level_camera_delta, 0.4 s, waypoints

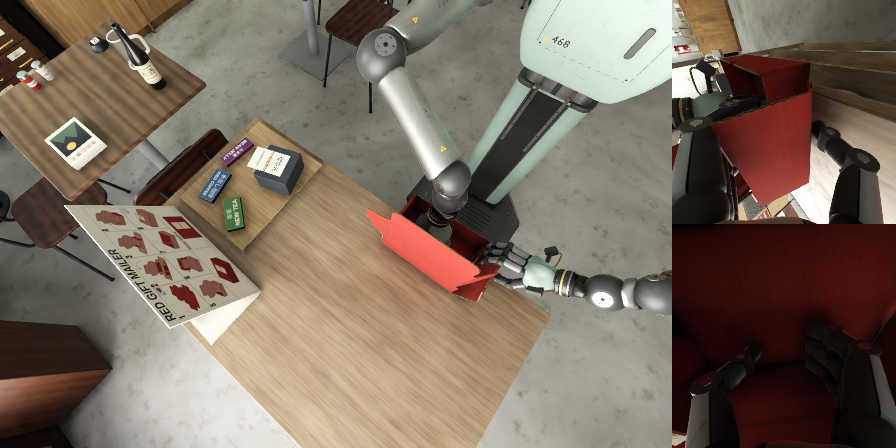R 197 870 256, -10 96 -26, 79 -8 -61, 52, tips 0 -37 145, 23 34 146, 0 33 147, -23 33 147. L 356 820 196, -72 57 41, 33 79 -52, 56, tips 0 41 145, 23 -38 145, 0 -33 146, -23 -25 145. Base. Camera 894, -6 93 36, 100 6 0

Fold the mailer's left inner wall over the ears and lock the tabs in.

R500514502499500498501t500500502i500499500m500500500r500500500 L518477489512505515508t500505499i500494500m500494500r500493500 B500500500
